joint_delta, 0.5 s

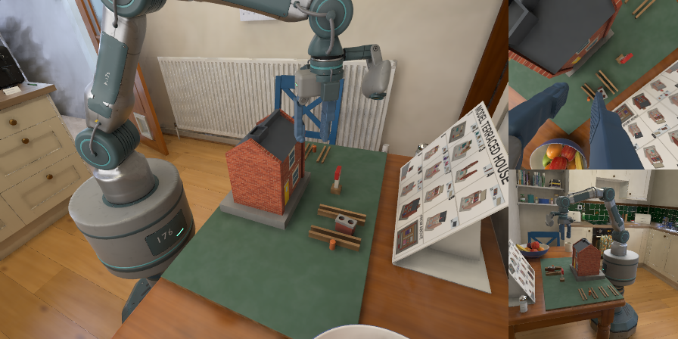R joints -25 26 82 1 73 75, 557 248 1036, -1 0 -100, 77 64 -1, 41. Torso joints 87. Base. Camera 774 -278 1341, -52 63 -57, 81 58 -9

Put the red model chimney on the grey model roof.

R518615419496465269500 B500500500
